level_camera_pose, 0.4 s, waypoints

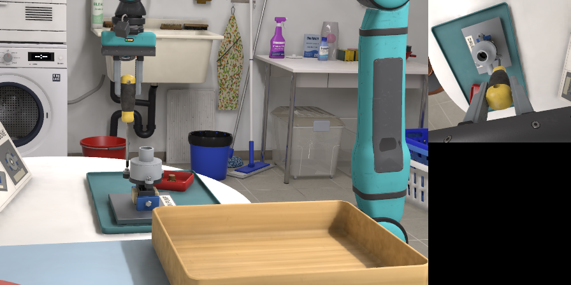R -173 234 1509, 1 100 1, -98 1 -19, 31. Camera 1217, 1 22 98, 100 -5 0
R457559627501600501402501481031

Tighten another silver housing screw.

R457559628500600500466500406023
